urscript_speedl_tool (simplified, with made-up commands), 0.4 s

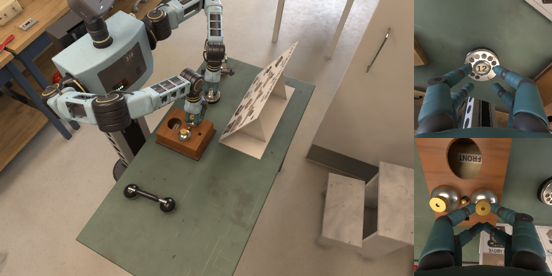R -92 978 701, 0 100 0, 40 0 92, 19, tips 19 -17 130, 19 18 130, -19 6 126, -19 -6 126. L -36 1023 894, -12 99 0, -5 -1 -100, 34, tips 18 25 131, 19 -25 131, -19 -25 131, -19 25 131. Base. Camera 1953, -4 85 53, 100 5 0

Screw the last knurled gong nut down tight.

right: speedl(in_tool([0.004, 0.020, 0.000, 0.00, 0.00, -1.01]), a=5)
right: rq_move(189)
right: set_thumb([0.000, -0.045, 0.012])
right: set_index([0.000, 0.058, 0.018])
right: set_middle([0.000, 0.037, 0.012])
right: set_ring([0.000, -0.037, 0.012])
left: speedl(in_tool([0.000, 0.000, 0.000, 0.00, 0.00, 0.00]), a=5)
left: rq_move(176)
left: set_thumb([0.000, 0.000, 0.000])
left: set_index([0.000, 0.000, 0.000])
left: set_middle([0.000, 0.000, 0.000])
left: set_ring([0.000, 0.000, 0.000])
set_base([0.000, 0.000, 0.000])
